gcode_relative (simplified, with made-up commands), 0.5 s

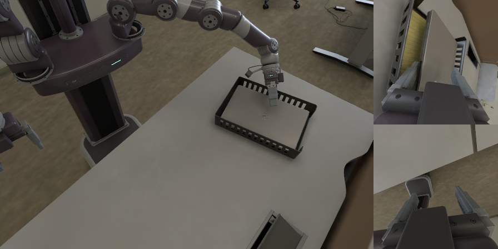R 371 -330 266, 0 0 -100, 0 -100 0, 94. L 596 516 68, 68 -36 -64, 27 -69 67, 84. Camera 907 -196 859, -46 37 -81, 63 78 0

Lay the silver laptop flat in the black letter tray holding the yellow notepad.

T2 G91 G1 X-1.2 Y3.8 Z-6.5 A12.5 B4.9 C0.6 S93.5
